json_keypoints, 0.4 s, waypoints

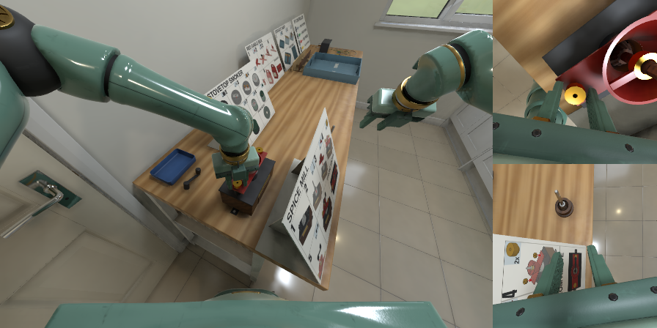R 520 -362 1125, 46 -12 -88, -24 -97 1, 36. L 406 25 998, 0 0 -100, 25 -97 0, 35. Base. Head 0 49. Camera 131 -1 1408, 65 0 -76, 0 -100 0
{"right": {"points": [464.2, -347.9, 1230.6, 526.3, -335.1, 1124.9, 512.9, -389.4, 1125.3]}, "left": {"points": [405.9, 25.3, 1118.3, 413.1, -1.2, 998.3, 399.4, 51.6, 998.2]}, "base": [0.0, 0.0, 0.000], "head": [-0.005, 0.862]}

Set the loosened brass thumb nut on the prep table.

{"right": {"points": [464.9, -348.7, 1229.8, 527.0, -336.0, 1124.1, 513.5, -390.3, 1124.5]}, "left": {"points": [406.0, 25.7, 1117.1, 390.8, 2.5, 997.2, 422.1, 47.3, 997.0]}, "base": [-0.4, 0.0, -0.001], "head": [-0.003, 0.860]}
